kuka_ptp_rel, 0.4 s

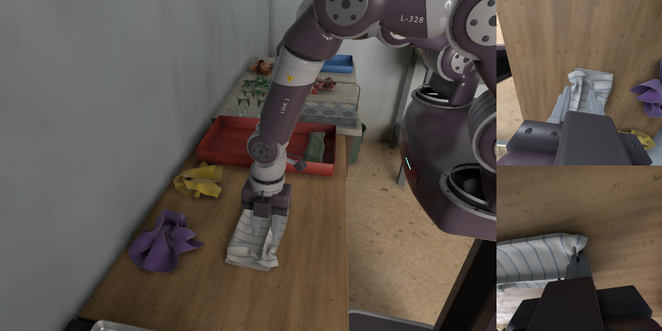R joints -13 65 11 90 18 13 -4, 454 -81 794, 0 7 -100, 1 -100 -7, 4. L joints -9 28 46 87 1 17 97, 413 134 879, 1 0 -100, 100 -2 1, 33. Torso joints 777. Base. Camera 297 685 1419, 23 -81 -55, -97 -26 -2

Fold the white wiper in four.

R: PTP_REL {A1 -0.70, A2 0.04, A3 -0.05, A4 -0.24, A5 0.37, A6 0.18, A7 0.34}
R: GRIP(6.2)
